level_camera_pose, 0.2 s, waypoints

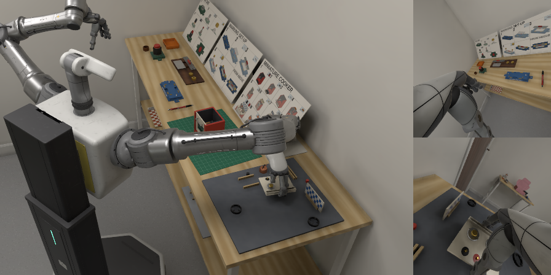R 308 1087 1072, 0 100 0, 21 0 -98, 91, tips 10 -1 135, 26 106 136, 7 106 136, -11 47 60. L -445 769 1608, 0 100 0, -30 0 -95, 104, tips 9 10 133, 25 -112 135, 6 -113 135, -11 -113 131. Base. Camera 1148, 2 63 78, 100 -3 0
R577772518500600500521500402091t500500500i500500500m500500500r500500500 L389692652500600500470500405104t500500500i500500500m500500500r500500500 B500500500

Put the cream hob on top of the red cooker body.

R572766525500600500531500405076t498515501i499495501m500491500
